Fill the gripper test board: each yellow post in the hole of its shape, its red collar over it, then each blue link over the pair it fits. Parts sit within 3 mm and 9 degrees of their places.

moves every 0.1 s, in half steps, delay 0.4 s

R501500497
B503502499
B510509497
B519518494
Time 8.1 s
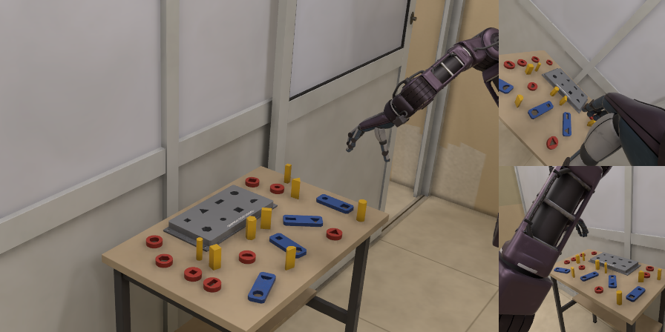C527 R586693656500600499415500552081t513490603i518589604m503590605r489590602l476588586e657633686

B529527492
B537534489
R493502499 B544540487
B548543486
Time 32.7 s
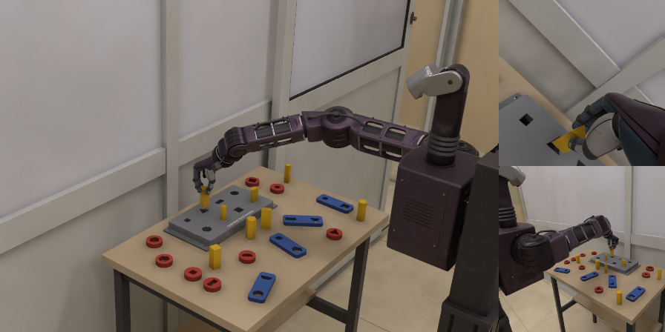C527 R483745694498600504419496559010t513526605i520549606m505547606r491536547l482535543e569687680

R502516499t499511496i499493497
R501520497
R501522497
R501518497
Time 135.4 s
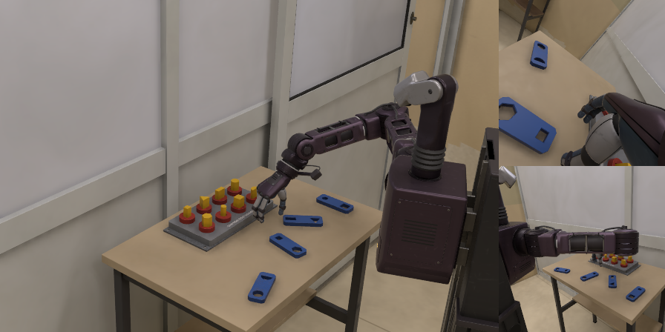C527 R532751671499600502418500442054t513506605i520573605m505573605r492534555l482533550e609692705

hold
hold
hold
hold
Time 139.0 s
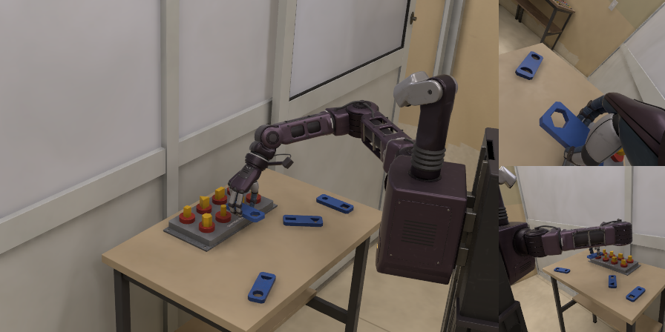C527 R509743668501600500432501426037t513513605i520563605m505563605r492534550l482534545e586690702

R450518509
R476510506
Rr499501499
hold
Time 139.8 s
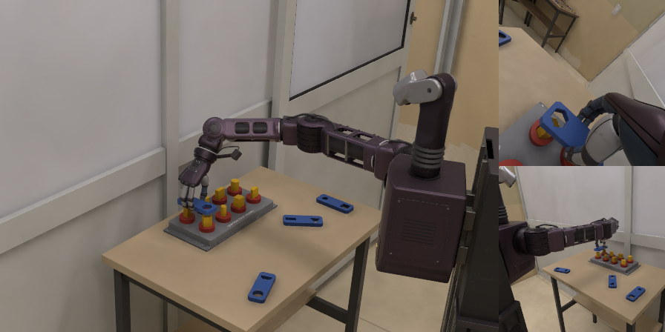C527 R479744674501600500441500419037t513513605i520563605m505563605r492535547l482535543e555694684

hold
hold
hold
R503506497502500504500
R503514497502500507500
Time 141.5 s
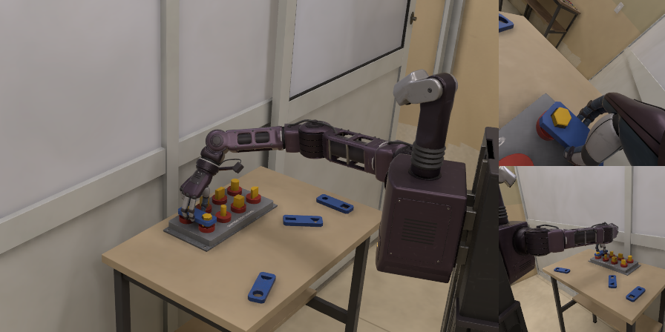C527 R479753674498600501441500420037t513513605i520563605m505563605r491536547l482535543e556699685

Rt500511498i499494499m500494498
R501498498t500499500i500499500m500499500
Rt500498500i500502500m500502500
Rt500497500i500505500m500505500
R501496498t500495500i500508500m500508500r500500501l500500501
R503488497i500506500r501497503l500499503
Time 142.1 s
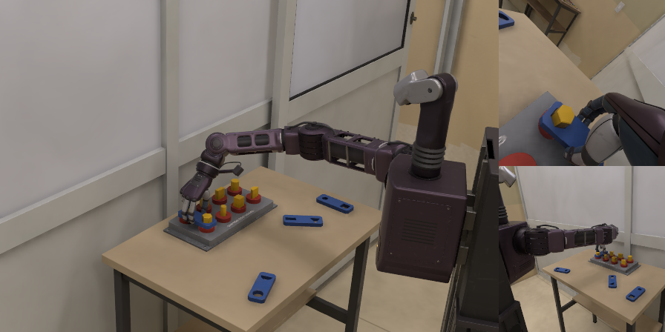C527 R479755674498600501441500420037t513513604i520563605m505563605r491536547l482535543e556700684

R502464494500498500500t500498500m500503500r500499505
R506440490500492500500t500499500i500503500m500503500r500499503l501499504
R522432469500474500500i500502500m500502500r500500502l501499503e504462511
R539440446500456500500r500500502l501499503
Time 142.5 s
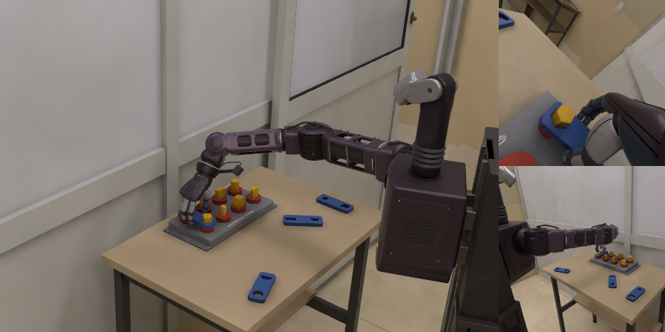C527 R479755674498600501440500420049t513508605i520569606m505569605r491535548l482535544e556700684

R552464429500440497500
R557482420500432497500r500500502
R558500415500426497500r500500502l500500501e494494492
R558508415498426499500e488482489
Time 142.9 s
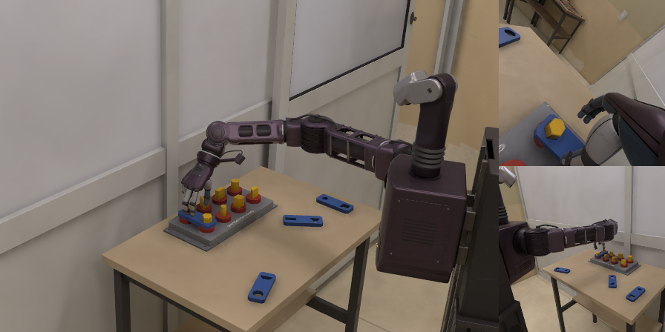C527 R481745671497600501449500414054t513506605i520572605m505572605r492534552l482533548e557696686

R558514415498428499500e479480484
R560520417498428499500r500500501
R558524415500428497500
R560526417500428497500
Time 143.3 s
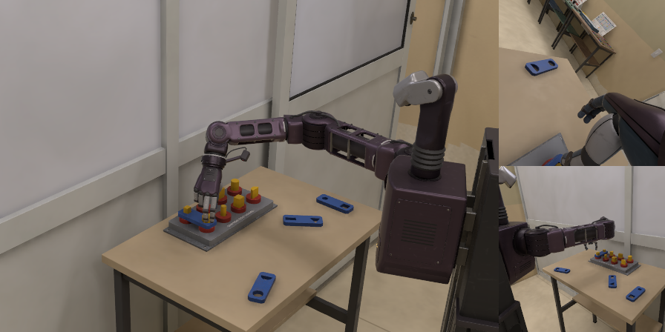C527 R491742657498600501489501401054t513506605i520572605m505573605r492534554l482532550e557693686

R560526417501428498500
R560524417500430500500
R559522418500430500500
R559524418500430497500
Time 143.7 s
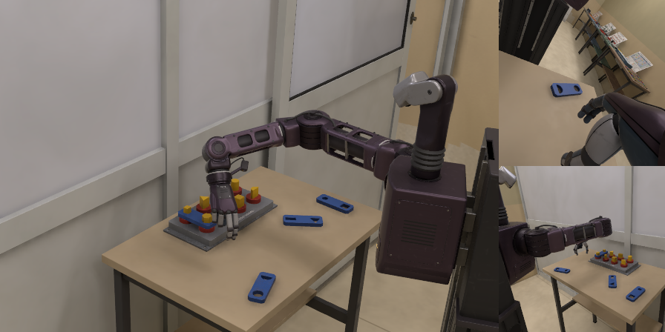C527 R502746642498600500535500406054t513506605i520572605m505573605r492534555l482532550e554691683

R556526421501432498500
R553528424501436498500
R543528439500448500500e461460429
R531526455500462500500e471470442
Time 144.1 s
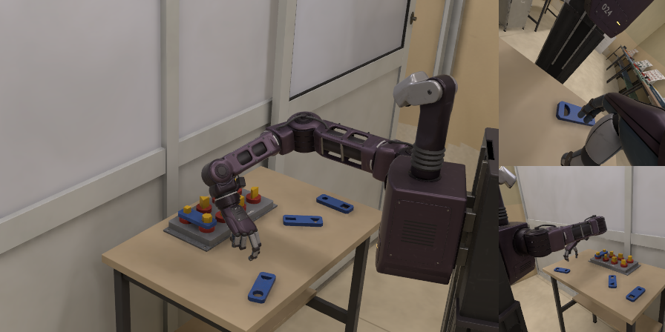C527 R513751627499600500573501432054t513506605i520572605m505573605r492534555l482532550e548690676

R517518475500480500500e484482464
hold
hold
R501498498500500500500
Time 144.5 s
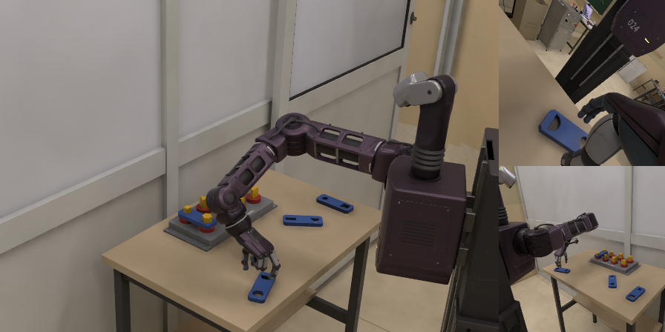C527 R522756614499600500593500464054t513506605i520572605m505573605r492534555l482532550e540687665

R501498498
R503506500
R506518500
R506528500t500503500i500499500m500498500
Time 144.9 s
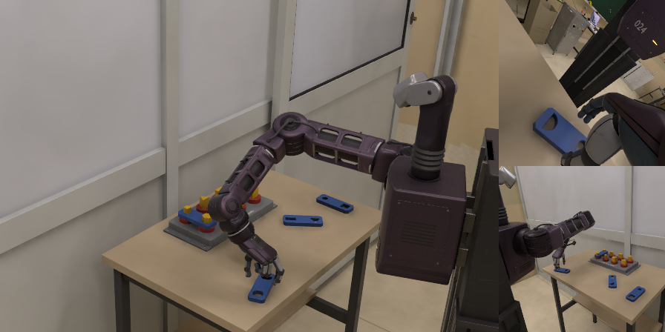C527 R523758612500600500595500470054t513506605i520572605m505573605r492534555l482532550e538685660

R504530498t500508500i500496500m500496500r500500499l500501499
R501526498t500505500m500495500r500501500l500501500
R501518498t500504500i500496500m500495500r500500501
R501510498t500504500i500495500m500495500r500500501l500500501
Ri500495500m500495500
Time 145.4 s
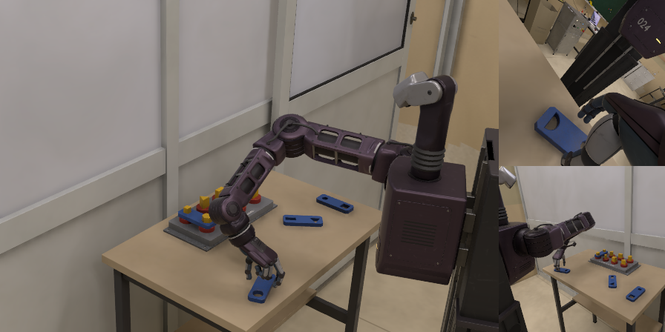C527 R524761612500600500595500470053t513507605i520572605m505572605r492534555l482532550e538687660

Rt499500500i500495500m500495500
Rt500501500i500499500m500499500
Rt500510499i500496500m500497499r500500499l501500499
R501496498t501519497i499493499m500494498r500500497l501500498
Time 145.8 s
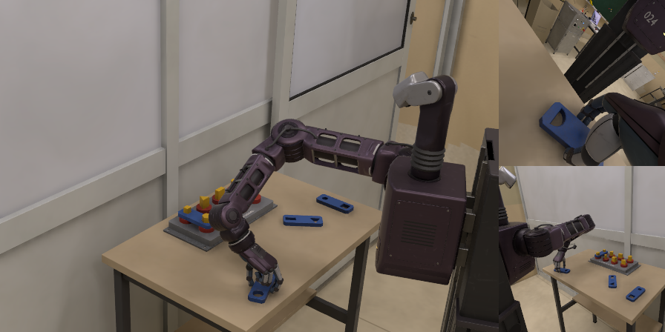C527 R524765612500600500595500470041t513513605i520567605m505566605r492534556l482533550e538690660

R499476507500504500500t502523495i499490498m500490497
R499452523500512500500t502521495l500500498e513464525
R494446558500532500500t502522495i499488498m500488497r500500498l500500498
R489452594501550498500r500500498
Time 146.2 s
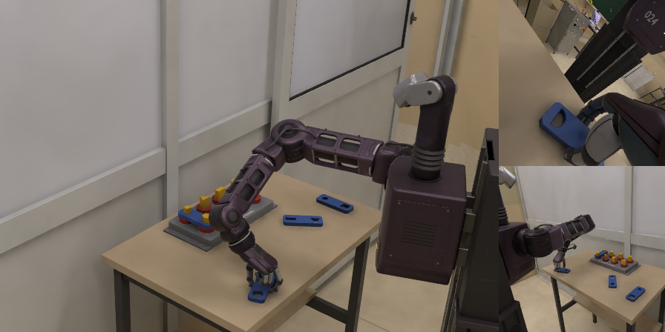C527 R524765612500600500595500470038t513513605i520564606m505564605r492534555l482533550e538690660

R486462618501564498500m499488497r500500498l500500498e572476600
R484464627501568498500e577480594
R486464628502570501500r500500498l500501498e581484587
R484464627502570501500e584486577
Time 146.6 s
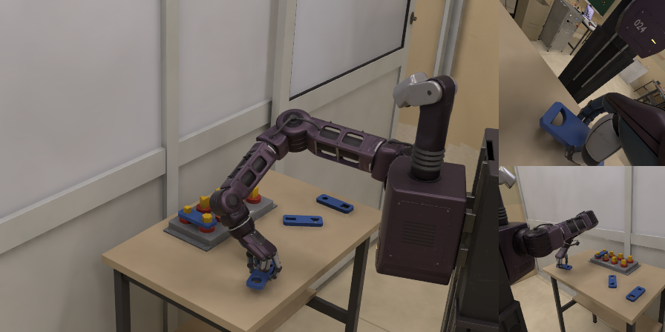C527 R523757619500600500591500458037t513515605i520564606m506564605r492534552l482533547e540685665

R486464628502570501500r500500498l500501498e579488564
R484466627501568498500
R484466627501568498500
R484468627501568498500r500501499l500501499
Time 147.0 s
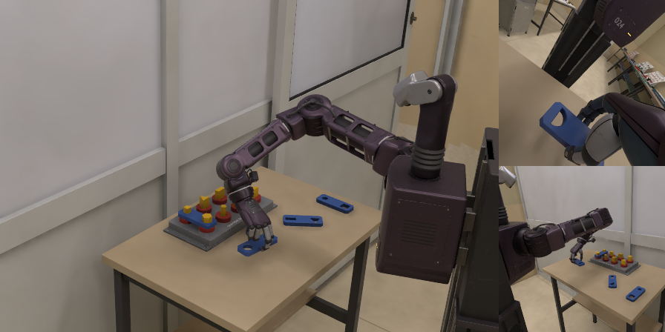C527 R520751643500600500565500424037t513515605i520564606m505564605r492534550l482534545e554681683

R484474627502568501500e548500527
R484482627502568501500
R483490629503570500500
R484496630501570498500r499501499
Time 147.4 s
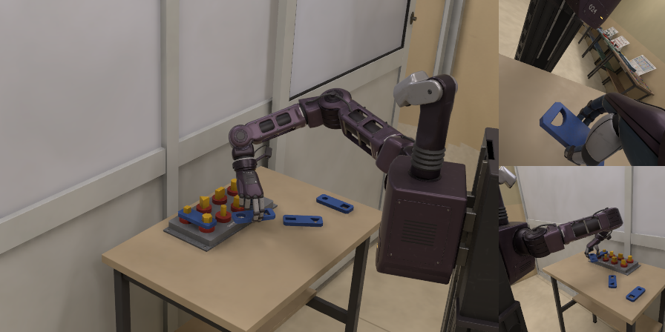C527 R517744667500600500525500403037t513515605i520564606m505564605r492534549l482535544e569680693

R484502624501568498500
R485504617503564500500
R486512597503554500500
R492516570502538501500
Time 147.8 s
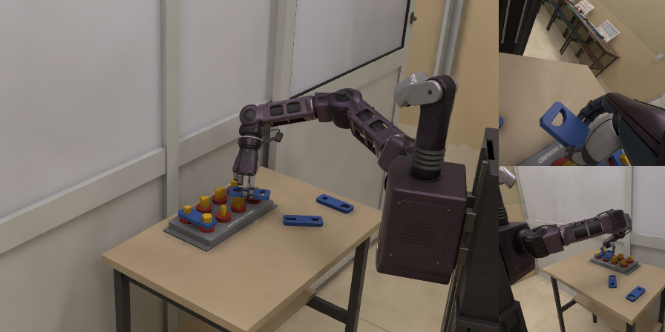C527 R514741692501600500480500402037t513515605i520564606m505564605r492534548l482535543e576681698

R495514536502520501500
R497506513
R498500499503502500500
hold
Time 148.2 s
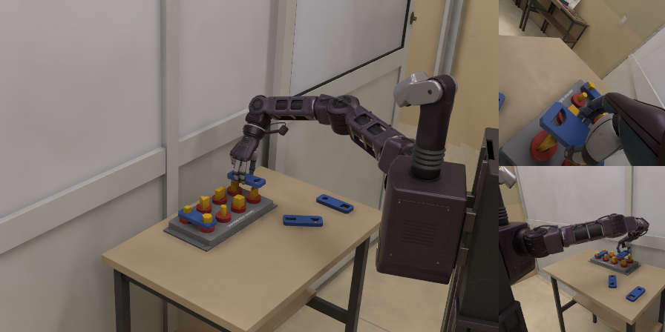C527 R512743713501600499444500417037t513515605i520564606m505564605r491535547l482536543e576686698

hold
hold
R501508498500498500500
R500516500499496502500
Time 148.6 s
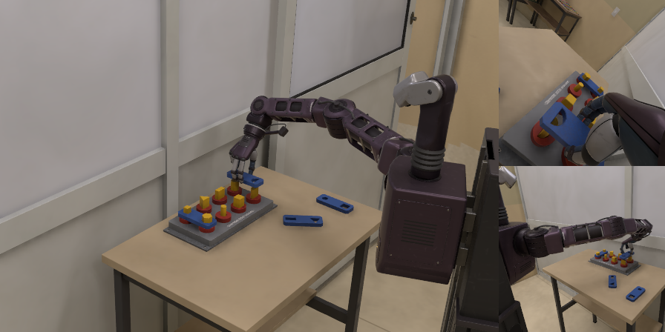C527 R511744716501600500439500420037t513515605i520564606m505564605r491535547l482536543e574688697

R498520499
R500516497
R503514497
R503514497
R501520498
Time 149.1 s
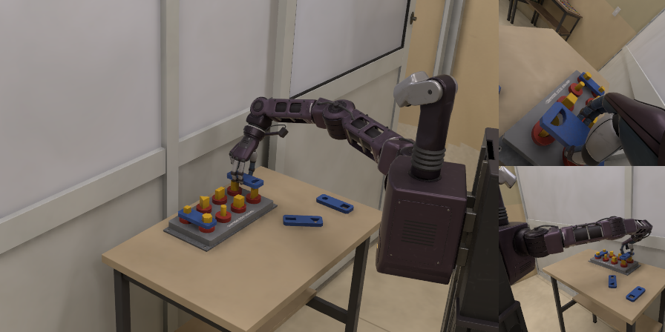C527 R511746717501600500440500420037t513515605i520564606m505564605r491535547l482536543e573689697

R500524497
R503528497
R501526496
R503518497
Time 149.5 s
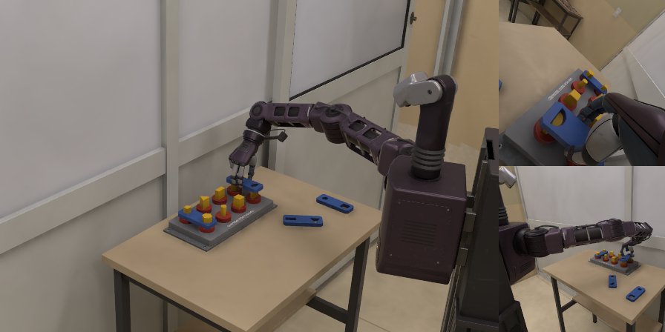C527 R511749717500600499441500419037t513515605i520564606m505564605r491535547l482536543e572692696

hold
hold
Rt501517496i499491498m500492498r500501500
R501498498t500506499i500497499m500497499
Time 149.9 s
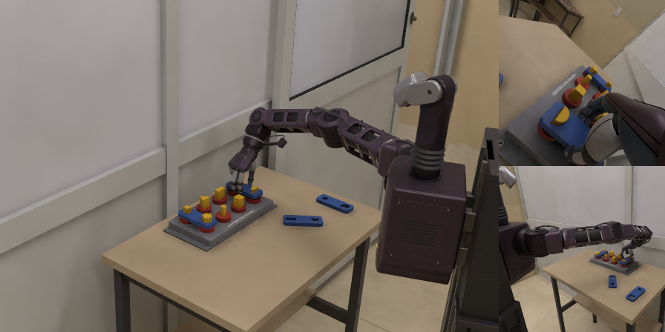C527 R511754717500600499441500419037t513515605i520564606m505564605r491535547l482536543e571695695

Rt500499500i500501500m500501500r500499500
Rt500497500i500503500m500503500r500499500
R501496496t500495500i500505500m500505500
R501490496t500494500i500506500m500507500r500500503l500498502
R503468497t500496500i500504500m500504500r500499503l500499502
R511446494500496500500t500497500i500504500m500503500r500499506l500499503
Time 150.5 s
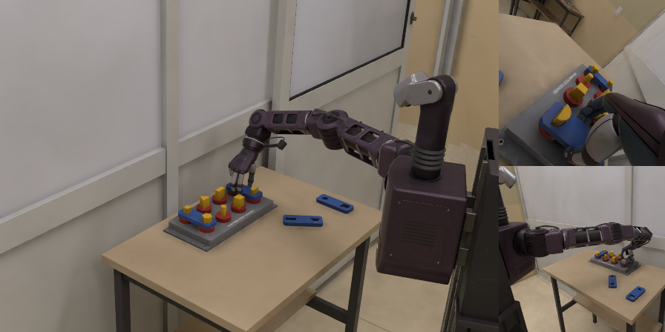C527 R511755717500600499441500419039t513513605i520565605m505565605r491536547l482536543e570696695

R536434481500486500500i500502500
R567440463500472500500l501498503
R596470448500460500500r500500502l501498503
R612504439500454500500l501499503
